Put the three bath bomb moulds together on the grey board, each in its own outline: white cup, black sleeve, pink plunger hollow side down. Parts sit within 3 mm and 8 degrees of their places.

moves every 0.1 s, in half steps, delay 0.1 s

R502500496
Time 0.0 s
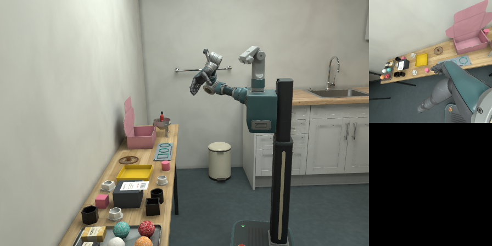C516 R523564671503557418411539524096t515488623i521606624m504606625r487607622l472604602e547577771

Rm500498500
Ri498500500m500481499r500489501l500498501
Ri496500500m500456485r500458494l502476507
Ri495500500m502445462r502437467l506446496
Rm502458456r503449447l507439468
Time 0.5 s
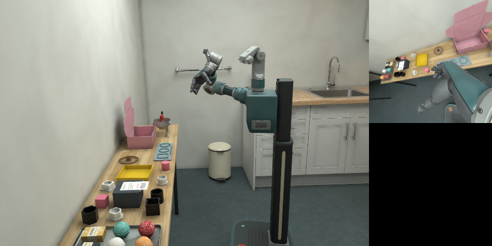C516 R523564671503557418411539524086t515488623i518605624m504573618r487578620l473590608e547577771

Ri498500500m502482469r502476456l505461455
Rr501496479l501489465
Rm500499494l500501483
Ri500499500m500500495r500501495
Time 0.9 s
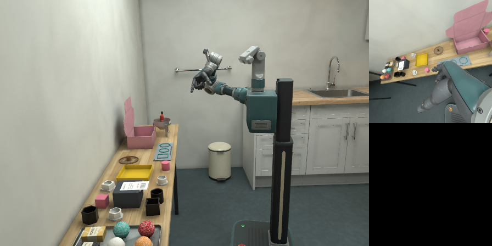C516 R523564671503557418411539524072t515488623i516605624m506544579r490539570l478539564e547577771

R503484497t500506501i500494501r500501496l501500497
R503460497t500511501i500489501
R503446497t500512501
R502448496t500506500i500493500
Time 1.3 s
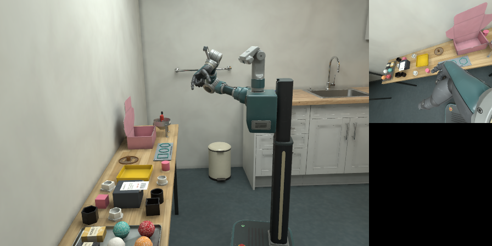C516 R523559671503557418411539524059t515496624i516596625m506544574r490540567l479539560e547574770

R502464496t500505500i500495500
R503484497t500505501i500493501r500500499l500500499
Rt500513501i500487501m500500497r500500497l500500498
Rt500501500i499500500m501500500r500500499l500500499
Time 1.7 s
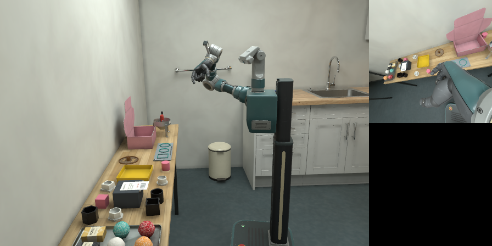C516 R524553671503557418411539524048t515503625i516588626m506544574r490540566l479539559e547569767

Rm500500501r500500501l500500501
Rl500500501
Ri500503500
R502500493
hold
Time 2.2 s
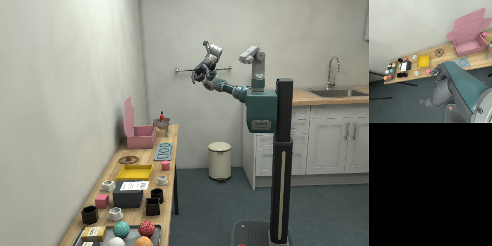C516 R524553671503557418411539524048t515503625i515590625m506544575r490540566l479539560e547569767

hold
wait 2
B500501500
B500505500
B499510500
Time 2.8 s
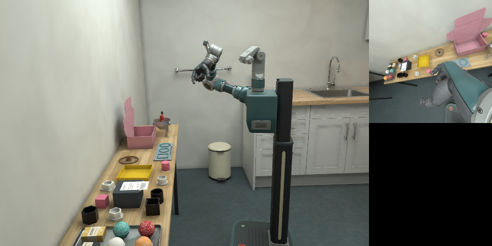C516 R524553671503557418411539524049t515503624i515590626m506544575r490540566l479539560e547569767

B498515500
B498519500
B498524500
B497529500
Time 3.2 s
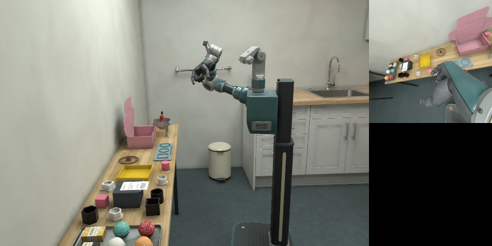C516 R523553665503557418411539524049t515503624i515590626m506544575r490540566l479539560e546569761

B496534500
B496538500
B496542500
B496546500
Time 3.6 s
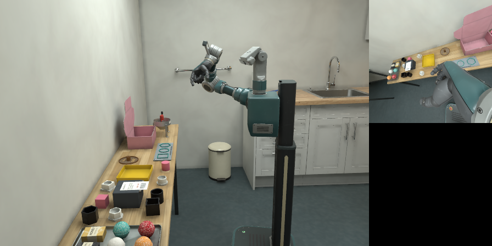C516 R521553650503557418411539524049t515503624i515590626m506544575r490540566l479539560e544569743

B496550500
B495553499
B495557499
R503498497 B494560500
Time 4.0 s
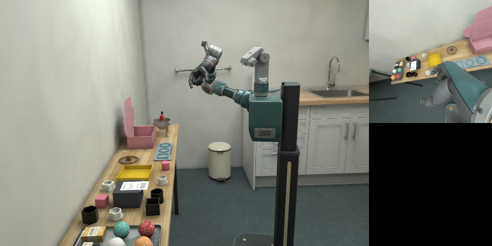C516 R519553631503557418411539524049t515503624i515590626m506544575r490540566l479539560e542569728

B494563500
B493566500
B493569500
B493571500
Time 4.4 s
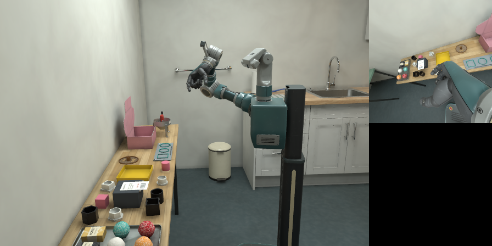C516 R516553606503557418411539524049t515503624i515590626m506544575r490540566l479539560e539569701

B493572500
B493574500
B493576500
B493577499
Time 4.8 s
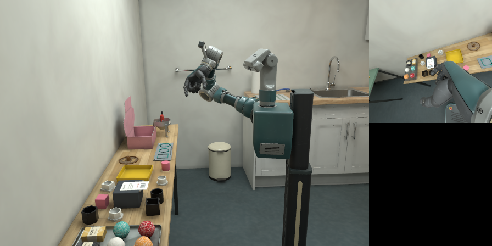C516 R512553575503557418411539524049t515503624i515590626m506544575r490540566l479539560e535569671

B493577499
B492577500
B492577500
B492577500
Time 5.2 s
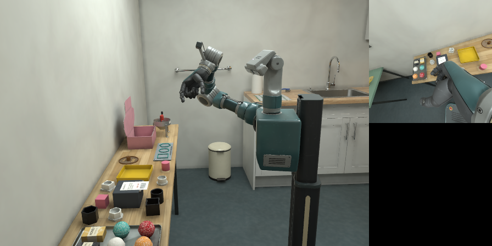C516 R508553543503557418411539524049t515503624i515590626m506544575r490540566l479539560e531569639

B493577499
B493577500
B493575500
B493573500
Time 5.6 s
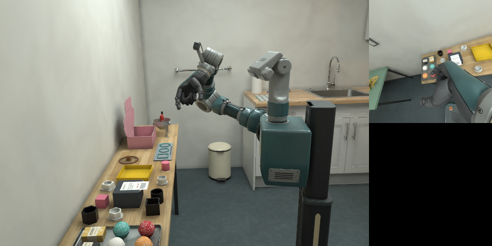C516 R504553511503557418411539524049t515503624i515590626m506544575r490540566l479539560e528569607

B493572499
B494570499
B494567500
B494564500
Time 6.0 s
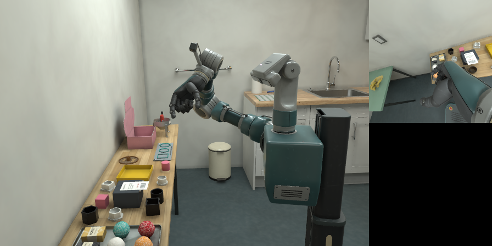C516 R500553481502557418411539525049t515503624i515590626m506544575r490540566l479539560e524569577

B493562500
B494559500
B494556500
B495552500
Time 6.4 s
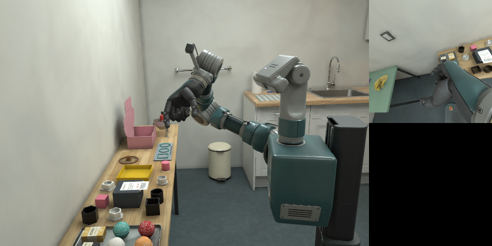C516 R497553454503557418411539524049t515503624i515590626m506544575r490540566l479539560e521569551

B495548500
B496544500
B496540500
B497536499
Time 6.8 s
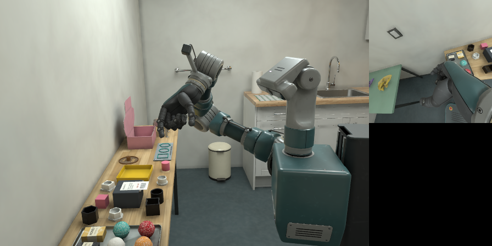C516 R494553434503557418411539524049t515503624i515590626m506544575r490540566l479539560e518569530

B497531500
B498527500
B498522500
B499517499
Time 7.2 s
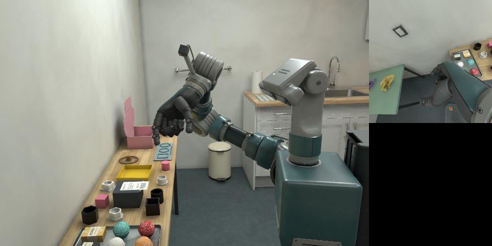C516 R493553420503557418411539524049t515503624i515590626m506544575r490540566l479539560e516569517

B499512500
B499508500
hold
hold
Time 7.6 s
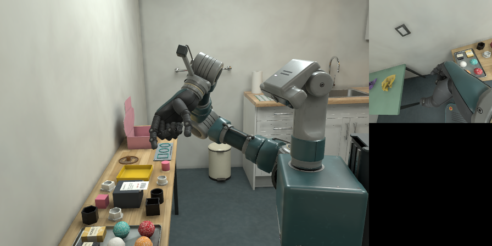C516 R492553415503557418411539525049t515503624i515590626m506544575r490540566l479539560e516569511

hold
hold
hold
R500502497
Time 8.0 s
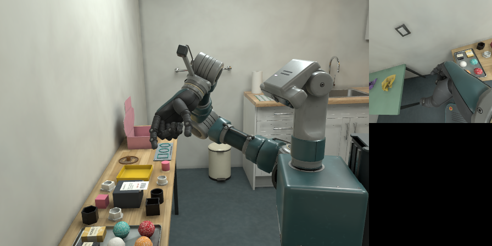C516 R492553415502557418411539525049t515503624i515590626m506544575r490540566l479539560e516569511

R486516511501506502500
R470534527504512502500
R455554543505520503500
R444566551507526505500
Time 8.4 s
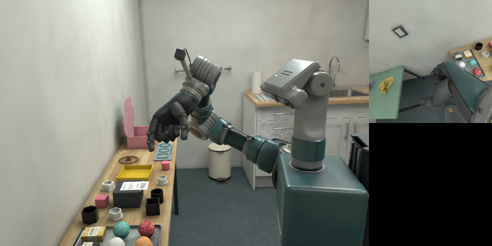C516 R489556418499558419412538529049t515503624i515590626m506544575r490540566l479539560e517572513

R441570554508532504500
R440568552508534504500
R443566550511534504500
R446564547511534504500
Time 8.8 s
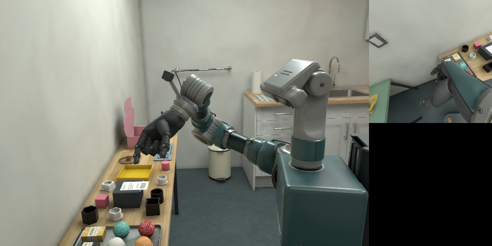C516 R474572431478562425421533551049t515503624i515590626m506544575r490540566l479539560e522581521

R449560545510534502500
R449558542510534502500
R449556542511536501500
R452556542511536501500
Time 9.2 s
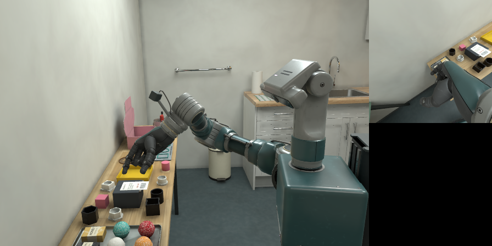C516 R463583440462566435433528568049t515503624i515590626m506544575r490540566l479539560e523585522

R452554539510534500500
R454554538510534500500e491510492
R454552538510534500500
R454552538512534498500
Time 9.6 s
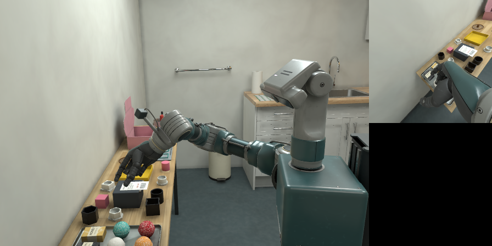C516 R452595450448570452452523585049t515503624i515590626m506544575r490540566l479539560e521588520

R452554539510534497500
R451554538510534497500
R455554543510536497500
R459556544509534495500e482510481
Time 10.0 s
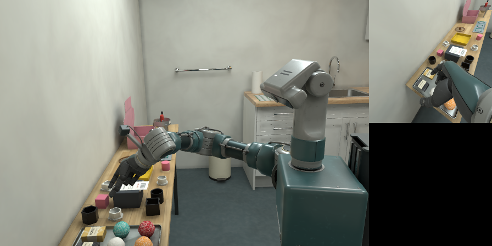C516 R441607459440574471475517595049t515503624i515590626m506544575r490540566l479539560e517591517

R464558551509534495500
R468556555509534495500
R476556562509534495500
R484560565508534494500
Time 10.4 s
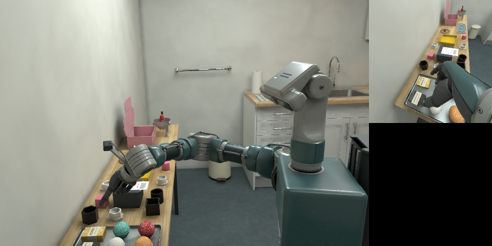C516 R433619471438578491500511599049t515503624i515590626m506544575r490540566l479539560e514594513

R496560573508534494500
R504560580508534494500e505520503
R514558587506534492500e510516510
R520558587505532493500
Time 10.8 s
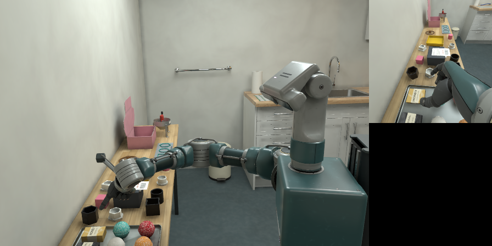C516 R431632487442581510524505597049t515503624i515590626m506544575r490540566l479539560e514599512

R522558583503528495500
R517554574503522495500
R509546552502514496500
R504536530
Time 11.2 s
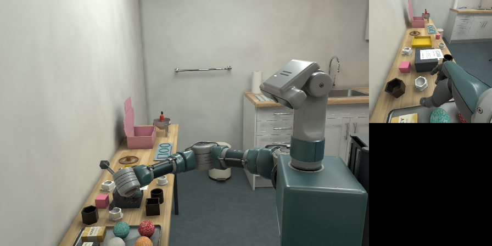C516 R435646507450583525545500590049t515503624i515590626m506544575r490540566l479539560e518605516

R502520512
R501506502
hold
hold
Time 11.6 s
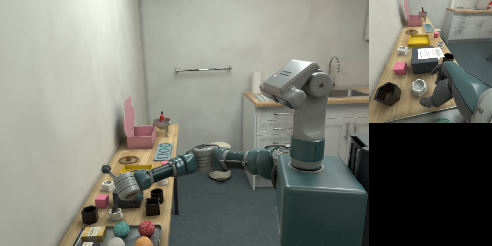C516 R435650510450583525546500589049t515503624i515590626m506544575r490540566l479539560e519606516

hold
hold
R502496499
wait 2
R502498499
hold
R500500500t500502500i500498500
R491510505t500505500i500496500
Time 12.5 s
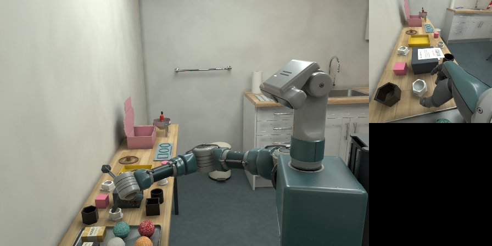C516 R435649510450583525546500589049t515503624i515590626m506544575r490540566l479539560e519606516

R482524510e491504489
R476534515t500504500i500496500e487506485
R474536516t500504500i500496500
R477536513t500504500i500496500
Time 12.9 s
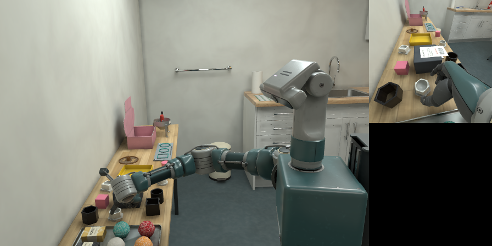C516 R431654513450583525546500589042t515508624i515586626m506544575r490540566l479539560e517607514

R480532511503498500500t500504500i500496500
R487522506t500504500i500495500
R493514501i500495500
R498504501t500503500i500495500
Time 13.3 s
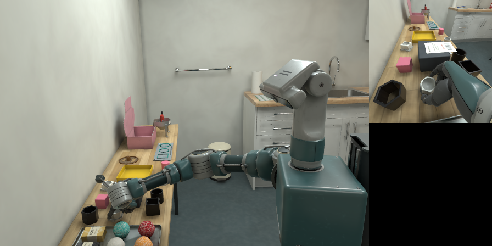C516 R427661515450583526545499589035t515512624i515581626m506544575r490540566l479539560e515610511

R500500500t500503500i500495500
Rt500504500i500495500
Rt500504500i500494500
Rt500504500i500494500
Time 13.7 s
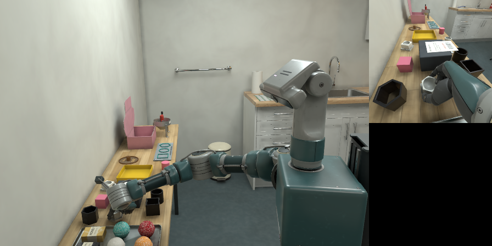C516 R426662516450583526545499589028t515516624i515575626m506544575r490540566l479539560e515610511

Rt500501500i500498500
Rt500507499i501493498m500500498r500500499l500500499
Rt501514498i502486497m500500497r500500497l501500497
Rt501518497i502483496m500500497
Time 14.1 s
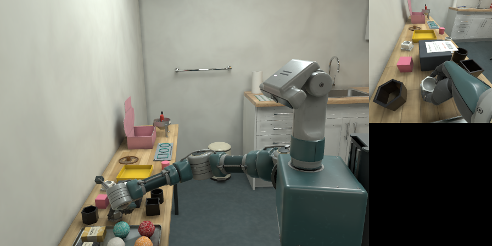C516 R426661516450583526545499589026t515517625i515572625m506544573r490540566l478539559e515610511

Rm500500497r500500497
Rt501519496i501483496m500500497r500500497l501500498
Rm500500497l501500498
R503494497m500500497r500500497l500500498
R503474497m500500497r500500497l500500498
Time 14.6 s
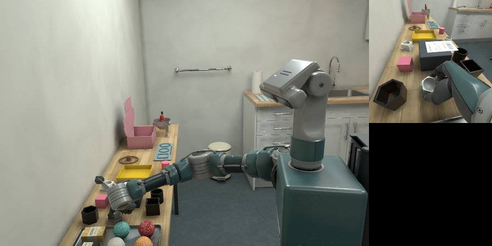C516 R426662516450583526545499589024t515519624i515572625m506544569r490540562l479539555e515610511

R502448499
R503420503500496500500i503482496m500500497r500501497l500501498
R505402509500494500500e508452522
R512398527500492500500e520448533
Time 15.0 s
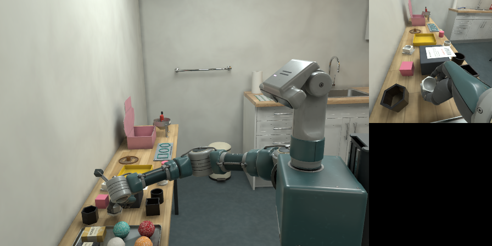C516 R426652516450583525544499590024t515519624i514572625m506544566r490540559l479540553e516606513

R518410544500490500500m500501498r499501499l500501499e532452541
R528434568500488500500
R532456585500488500500
R535480596500488500500r500502499l500501499
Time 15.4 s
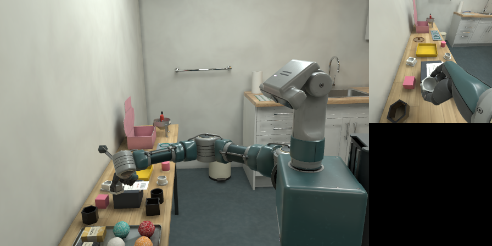C516 R430633528448583521536500593025t515519624i515572625m506545563r490541557l478541552e526596524

R535498598500486500500
R535510598501486502500e567500543
R535512598501486502500e565500537
R536512597501488502500e560500531
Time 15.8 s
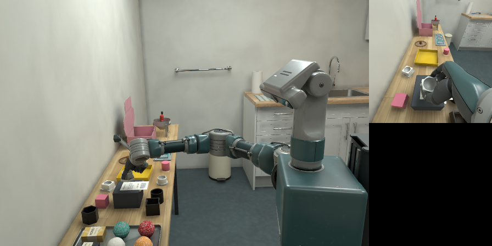C516 R437633549446583516527500596025t515519624i515572625m506545563r490543556l478542551e540596533

R537514599500488500500
R537516599500488500500
R536514597502488499500
R534512594503490500500
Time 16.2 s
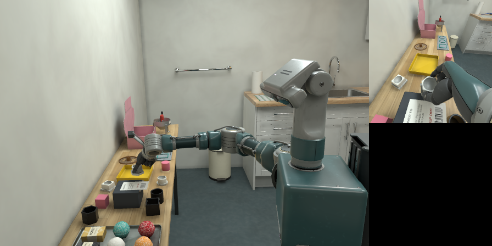C516 R443637567445583511520500598025t515519624i515572625m506545563r490543556l478542551e549596537

R532510585501492502500
R526510566
R518504544501496502500e508498504
R509502521e501496502
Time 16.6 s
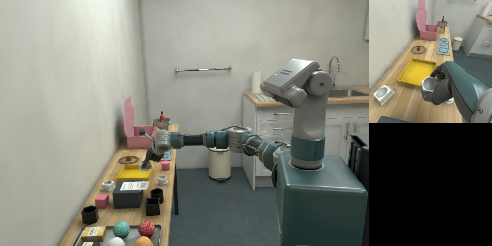C516 R449639585445583508514500599025t515519624i515572625m506545563r490543556l478542551e556597540

hold
hold
hold
hold
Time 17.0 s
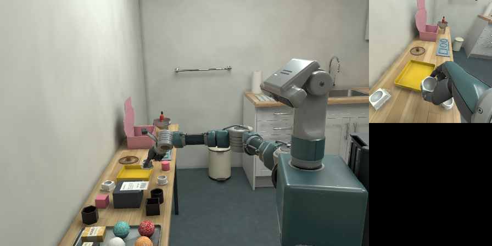C516 R450640588444583508512499599025t515519624i515572625m506545563r490543556l478542551e556597540

hold
B501497500
B501493500
B502487500
B503482500
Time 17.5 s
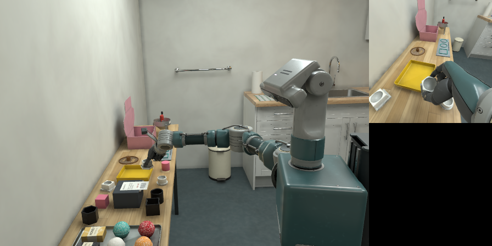C516 R450640590444583508513499599025t515519624i515572625m506545563r490543556l478542551e557597542

B504476500
B505472500
B505468500
B506464499
